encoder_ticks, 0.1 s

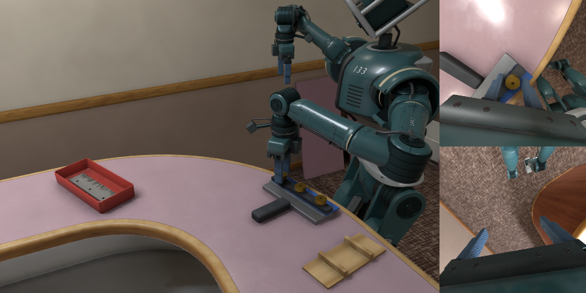R joints 129 52 -95 125 -55 97 -105, 304 -178 177, 0 0 -100, 0 100 0, 110. L joints 84 66 -74 116 -87 101 18, 397 292 46, 1 0 -100, -53 -85 0, 40. Torso joints 465. Base. Camera 584 1175 590, -2 -89 -45, -100 5 -5
3520,2636,972,3474,1425,3154,853,110,3007,2801,1209,3373,1054,3194,2255,40,465,0,0,2048

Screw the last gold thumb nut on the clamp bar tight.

3520,2636,972,3474,1425,3154,854,110,3011,2804,1203,3372,1058,3189,2565,40,465,0,0,2048
